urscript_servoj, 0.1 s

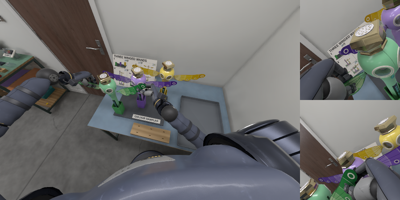R joints -8 21 -29 131 -20 -38 113, 475 -57 377, 56 80 -23, 82 -57 4, 0, tips 15 43 123, 21 54 125, 5 51 124, -11 43 56, -22 41 51. L joints 61 50 -67 88 82 -46 -6, 622 205 328, 5 -15 -99, -78 61 -13, 0, tips 16 -43 123, 20 -54 126, 5 -51 124, -12 -48 121, -27 -51 109. Torso joints 872. Base. Head -16 57. Camera 118 -19 810, 52 -15 -84, -28 -96 0
servoj([-0.1321, 0.3693, -0.5055, 2.2839, -0.3485, -0.6666, 1.9732]) # right
rq_move(255) # right
set_thumb([0.015, 0.043, 0.123]) # right
set_index([0.021, 0.054, 0.125]) # right
set_middle([0.005, 0.051, 0.124]) # right
set_ring([-0.011, 0.043, 0.056]) # right
set_little([-0.022, 0.041, 0.051]) # right
servoj([1.0704, 0.8754, -1.1619, 1.5299, 1.4285, -0.7984, -0.1127]) # left
rq_move(255) # left
set_thumb([0.016, -0.043, 0.123]) # left
set_index([0.020, -0.054, 0.126]) # left
set_middle([0.005, -0.051, 0.124]) # left
set_ring([-0.012, -0.048, 0.121]) # left
set_little([-0.027, -0.051, 0.109]) # left
set_torso([0.872])
set_base([0.000, 0.000, 0.0000])
set_head([-0.2798, 0.9949])

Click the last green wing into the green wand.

servoj([-0.1702, 0.3495, -0.4793, 2.2359, -0.4454, -0.5065, 1.9726]) # right
set_thumb([0.019, 0.075, 0.105]) # right
set_index([0.019, 0.034, 0.115]) # right
set_middle([0.005, 0.037, 0.115]) # right
set_little([-0.021, 0.041, 0.052]) # right
servoj([1.0689, 0.8795, -1.1615, 1.5323, 1.4272, -0.7974, -0.1107]) # left
set_thumb([0.020, -0.074, 0.106]) # left
set_index([0.020, -0.032, 0.115]) # left
set_middle([0.005, -0.043, 0.120]) # left
set_ring([-0.011, -0.045, 0.119]) # left
